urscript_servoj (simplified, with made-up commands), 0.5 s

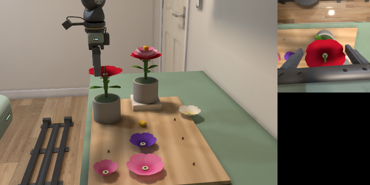R joints -20 16 8 115 -2 49 25, 426 198 987, -1 0 -100, -7 100 0, 109. Torso joints 513. Base. Camera 455 -760 1275, 11 92 -37, 99 -12 0
servoj([-0.3535, 0.2763, 0.1353, 2.0155, -0.0391, 0.8595, 0.4427])
rq_move(2)
set_torso([0.513])
set_base([0.000, 0.000, 0.0000])

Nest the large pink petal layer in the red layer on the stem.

servoj([-0.2089, 0.2278, 0.0678, 1.9756, -0.0106, 0.9446, 0.2768])
